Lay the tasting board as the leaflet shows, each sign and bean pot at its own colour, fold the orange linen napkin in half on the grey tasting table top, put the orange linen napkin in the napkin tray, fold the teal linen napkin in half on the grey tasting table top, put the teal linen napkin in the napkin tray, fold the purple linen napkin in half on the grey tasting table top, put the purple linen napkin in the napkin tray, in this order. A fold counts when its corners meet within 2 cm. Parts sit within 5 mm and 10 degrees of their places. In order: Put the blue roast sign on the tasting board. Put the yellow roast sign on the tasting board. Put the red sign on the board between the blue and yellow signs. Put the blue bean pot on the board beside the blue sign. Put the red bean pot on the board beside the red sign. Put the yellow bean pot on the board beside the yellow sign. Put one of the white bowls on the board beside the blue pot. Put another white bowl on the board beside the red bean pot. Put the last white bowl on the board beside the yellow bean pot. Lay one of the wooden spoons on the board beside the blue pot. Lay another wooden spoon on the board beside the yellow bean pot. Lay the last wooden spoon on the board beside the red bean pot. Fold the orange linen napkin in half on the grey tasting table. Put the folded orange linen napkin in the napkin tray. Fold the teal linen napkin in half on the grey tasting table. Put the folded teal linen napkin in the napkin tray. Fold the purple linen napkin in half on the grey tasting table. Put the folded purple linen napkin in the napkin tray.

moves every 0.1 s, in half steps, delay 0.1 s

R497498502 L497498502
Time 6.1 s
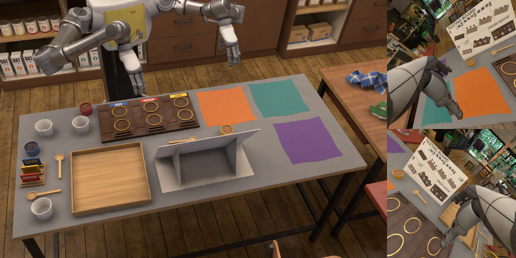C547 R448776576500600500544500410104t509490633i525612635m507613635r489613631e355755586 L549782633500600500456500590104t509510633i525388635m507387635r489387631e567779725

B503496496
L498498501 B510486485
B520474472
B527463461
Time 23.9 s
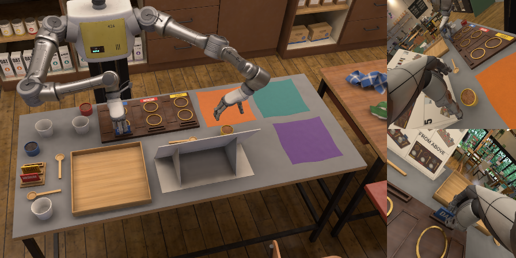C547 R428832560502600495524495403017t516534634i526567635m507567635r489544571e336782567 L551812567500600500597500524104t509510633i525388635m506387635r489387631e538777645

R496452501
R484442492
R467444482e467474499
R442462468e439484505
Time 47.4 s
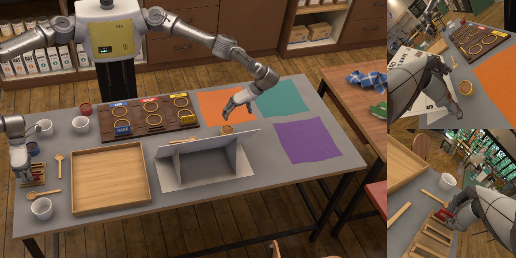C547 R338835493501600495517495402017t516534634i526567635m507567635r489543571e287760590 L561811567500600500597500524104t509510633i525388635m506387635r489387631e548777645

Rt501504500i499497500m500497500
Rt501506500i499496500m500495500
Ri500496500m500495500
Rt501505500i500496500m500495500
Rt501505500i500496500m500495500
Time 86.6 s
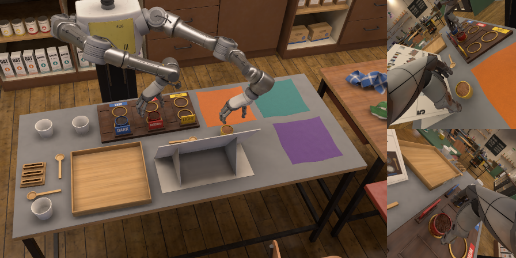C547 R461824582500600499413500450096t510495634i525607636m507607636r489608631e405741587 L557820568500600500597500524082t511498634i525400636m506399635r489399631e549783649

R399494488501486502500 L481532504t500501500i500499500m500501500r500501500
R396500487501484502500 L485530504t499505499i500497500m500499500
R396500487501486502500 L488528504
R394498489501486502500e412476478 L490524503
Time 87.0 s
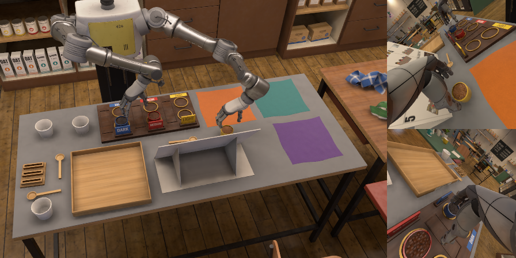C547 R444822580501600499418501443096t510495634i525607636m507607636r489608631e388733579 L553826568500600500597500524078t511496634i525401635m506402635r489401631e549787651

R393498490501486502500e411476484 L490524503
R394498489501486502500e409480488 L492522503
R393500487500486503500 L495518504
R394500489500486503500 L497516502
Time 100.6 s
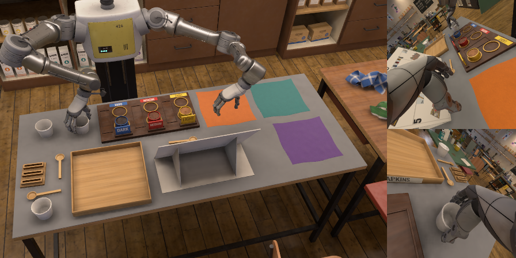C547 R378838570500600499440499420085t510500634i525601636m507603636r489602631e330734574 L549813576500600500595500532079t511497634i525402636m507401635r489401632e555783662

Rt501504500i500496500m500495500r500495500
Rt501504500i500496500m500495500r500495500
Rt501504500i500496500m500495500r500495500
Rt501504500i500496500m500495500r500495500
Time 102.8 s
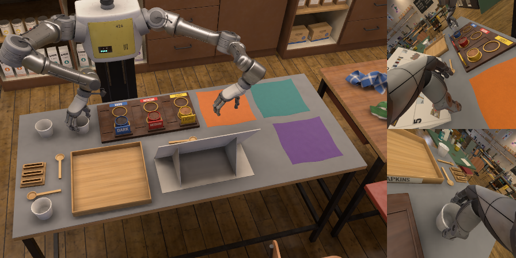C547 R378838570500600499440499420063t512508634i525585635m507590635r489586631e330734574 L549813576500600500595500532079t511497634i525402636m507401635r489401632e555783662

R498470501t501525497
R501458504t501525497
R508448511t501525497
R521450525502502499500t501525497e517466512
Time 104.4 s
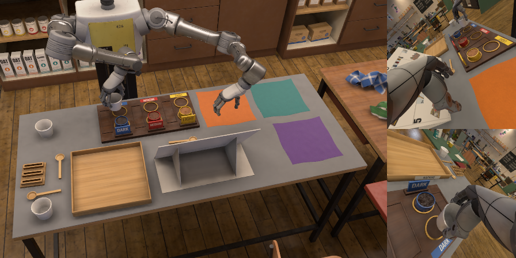C547 R416824595499600500429500430061t512509634i525584635m506589635r488586631e375729577 L549813576500600500595500532079t511497634i525402636m507401635r489401632e555783662

R511522504t500524497
R501518502t500524497
Rt500524497
Rt499524497
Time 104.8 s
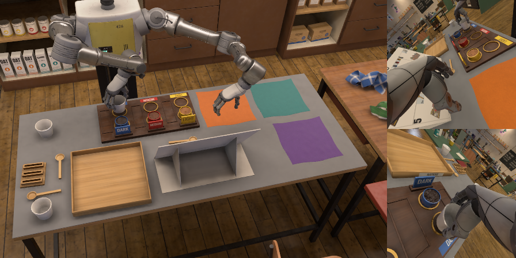C547 R420828596500600500428500431061t512509634i525584635m506589635r488586631e380733577 L549813576500600500595500532079t511497634i525402636m507401635r489401632e555783662

Rt499524497
Rt499524497r501495500
R498500501t499524497
R498504501t499524497
R497506500t499524497
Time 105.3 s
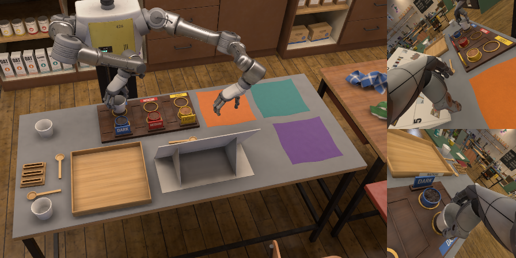C547 R420829596500600500428501431061t512509634i525584635m506589635r489586631e380733576 L549813576500600500595500532079t511497634i525402636m507401635r489401632e555783662

R497508500t499524497
R499510498t499524497
R498512501t499524497
R498510501t499524497
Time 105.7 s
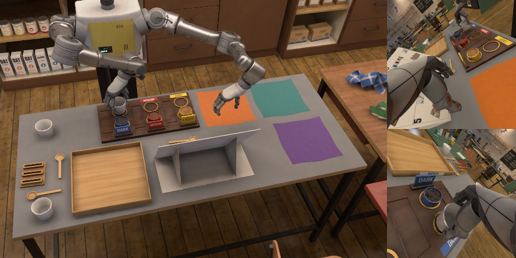C547 R421831596500600500428501431061t512509634i525584635m506589635r489586631e380735576 L549813576500600500595500532079t511497634i525402636m507401635r489401632e555783662

R497510502t499524497
R496508501t499524497
R496504501t498524497i499489499
R498500501t498524497
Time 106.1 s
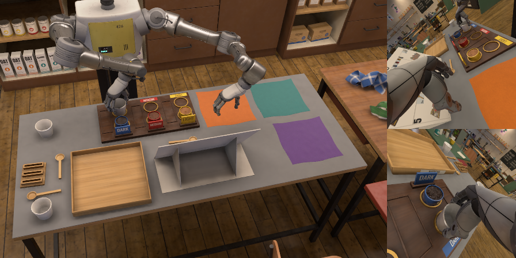C547 R421833596500600501428501431061t512509634i525584635m506589635r489586631e381737576 L549813576500600500595500532079t511497634i525402636m507401635r489401632e555783662

Rt498524497
Rt498524497
Rt498518498i499491499m500494499r500496499
Rt499506500i500497500m500498500r500499500
Rt500499500i500501500m500501500r500501500
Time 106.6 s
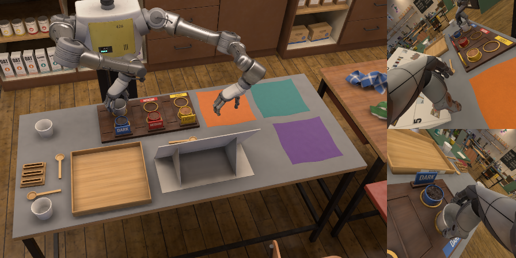C547 R420834596500600500428500431061t512509634i525584635m506589635r489586631e381737576 L549813576500600500595500532079t511497634i525402636m507401635r489401632e555783662

hold
Ri500501500m500501500r500501500
Rt500499500i500501500m500501500r500501500
Rt500498500i500503500m500503500r500503500
Rt499495500i500508500m500506500r500508500
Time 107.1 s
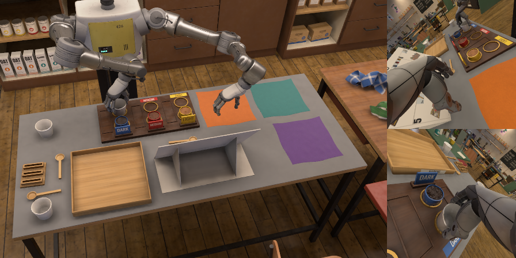C547 R421834596500600500428501431066t511506634i526586636m506591635r489588631e381737576 L549813576500600500595500532079t511497634i525402636m507401635r489401632e555783662

Rt499493500i499514500m500509500r500512500
Rt499492500i499514500m500510500r500512500
Rt499492500i500512500m500510500r500511500
Rt499496500m500505500
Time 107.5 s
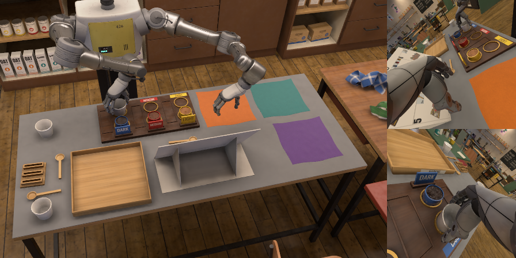C547 R421834596500600500428501431088t510497634i525602636m506602636r489602632e381737576 L549813576500600500595500532079t511497634i525402636m507401635r489401632e555783662

Rt500499500m500502500
Rt500501500
Rt500501500
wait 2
R498492501t500498500i500502500m500502500r500502500
R498480501
R497466502m500502500
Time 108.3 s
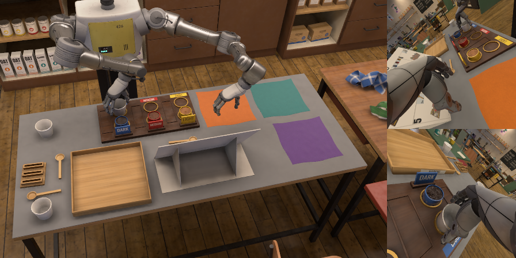C547 R421833596500600500428501431094t510496634i525607636m507606636r489607632e381736576 L549813576500600500595500532079t511497634i525402636m507401635r489401632e555783662

R496456501
R493450500
R485450496500498500500
R458464487500496500500
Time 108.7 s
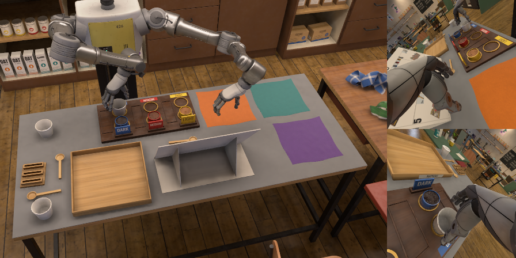C547 R420825596501600500428501430098t509494634i525609636m507608636r489609632e378730577 L549813576500600500595500532079t511497634i525402636m507401635r489401632e555783662

R431480477500494500500
R410492470500494500500e410482492
R402498468498492501500e402486495
R402500468498492501500e396490500
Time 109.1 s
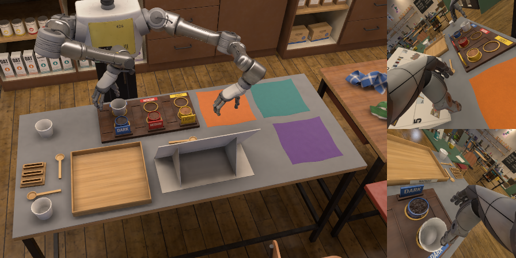C547 R410820592501600500431501428098t509494634i525609636m507608636r489609632e362725576 L549813576500600500595500532079t511497634i525402636m507401635r489401632e555783662

R402500468500492503500e390492507
R401498467500492503500
R401500467498492501500
R401500467498492501500
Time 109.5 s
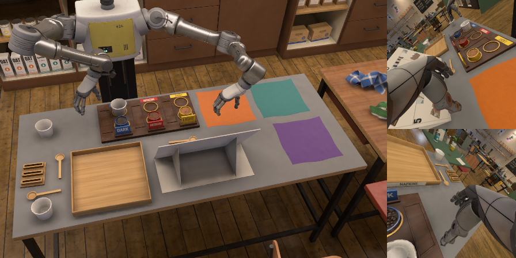C547 R387820583500600500436500423098t509494634i525609636m507608636r489609632e338723577 L549813576500600500595500532079t511497634i525402636m507401635r489401632e555783662

R401500467500492500500
R401500467500492500500e379504555
R401500467498492501500e383504564
R401500467498492501500e389510572
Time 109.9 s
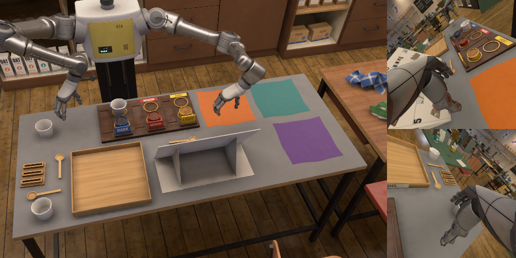C547 R366820575501600501441501419098t509494634i525609636m507608636r489609632e310723586 L549813576500600500595500532079t511497634i525402636m507401635r489401632e555783662

R402500465498492501500
R406500467498492501500
R414504472498494501500
R435520479498496501500
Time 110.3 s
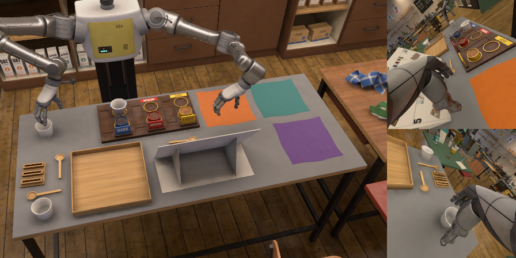C547 R346821568500600500446500416098t509494634i525609636m507608636r489609632e286727603 L549813576500600500595500532079t511497634i525402636m507401635r489401632e555783662

R459536488
R481542494
R494542499
R501536502
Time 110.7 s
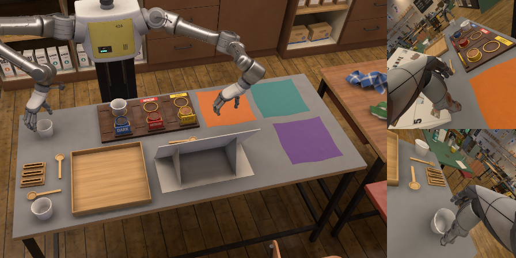C547 R336827564500600500448500415098t509494634i525609636m507608636r489609632e279731608 L549813576500600500595500532079t511497634i525402636m507401635r489401632e555783662

R501528502499498498500e516504478
R500524503
R498522504
R500520503
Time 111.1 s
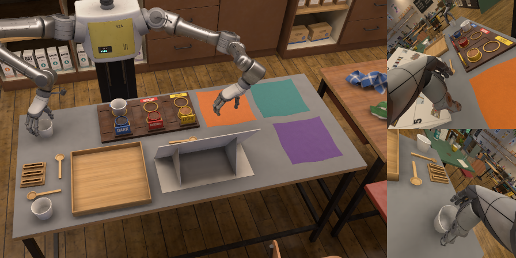C547 R337834564500600500449500414098t509494634i525609636m507608636r489609632e281733604 L549813576500600500595500532079t511497634i525402636m507401635r489401632e555783662

R498516501
R498510501
hold
hold
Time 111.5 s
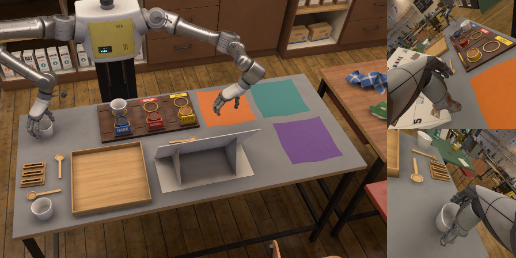C547 R337838564500600500449500414098t509494634i525609636m507608636r489609632e283734602 L549813576500600500595500532079t511497634i525402636m507401635r489401632e555783662

hold
Rt500503500i500497500m500497500r500497500
Rt501504500i500496500m500496500r500496500
Rt501504500i500497500m500496500r500496500
Rt501503500i500497500m500496500r500496500
Rt501504500i500497500m500496500r500496500
Rt501504500i500497500m500495500r500495500
Rt501504500i500497500m500495500r500495500
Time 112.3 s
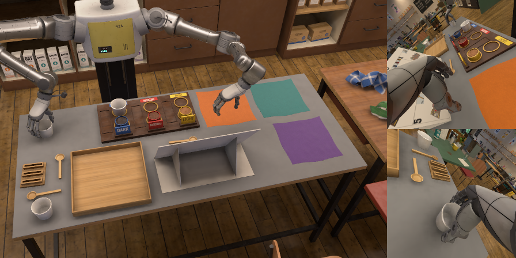C547 R337838564500600500449500414084t510501634i525602636m506601636r489602631e283734602 L549813576500600500595500532079t511497634i525402636m507401635r489401632e555783662

Rt501504500i500497500m500495500r500495500
Rt501504500i500497500m500495500r500495500
Rt501504500i500497500m500495500r500495500
Rt501504500i500497500m500495500r500495500
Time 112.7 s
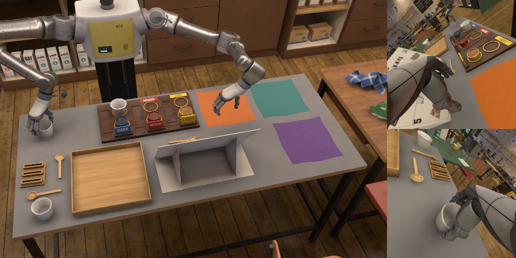C547 R337838564500600500449500414075t511505634i525598636m506595636r489596631e283734602 L549813576500600500595500532079t511497634i525402636m507401635r489401632e555783662

Rt501504500i500497500m500495500r500495500
Rt500499500i500497500m500495500r500495500
Ri500497500m500500499r500495500
Ri500497500r500495500
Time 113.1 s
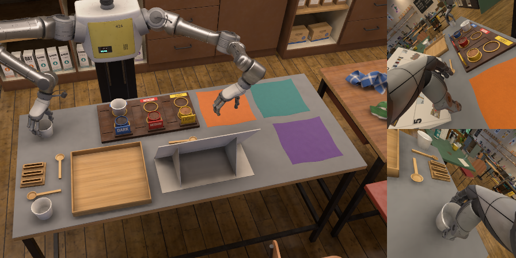C547 R337838564500600500449500414069t511507634i525594636m506591636r489588631e283734602 L549813576500600500595500532079t511497634i525402636m507401635r489401632e555783662

Ri500497500r500495500
Ri500496500r500495500
Rr500500499
Ri500496500m500500501r500501500
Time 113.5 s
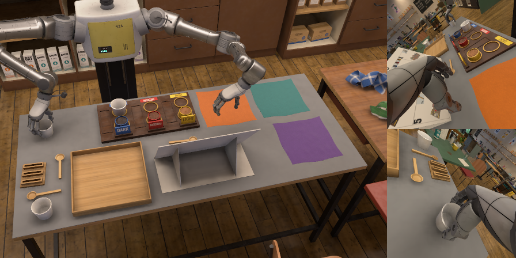C547 R337838564500600500449500414069t511506634i525590636m506591635r489584632e283734602 L549813576500600500595500532079t511497634i525402636m507401635r489401632e555783662

Ri500496500
Rt500501500i500500499
Rt500510500i499496499m500498499r500499500
Rt501519499i499491499m500495499r500498500
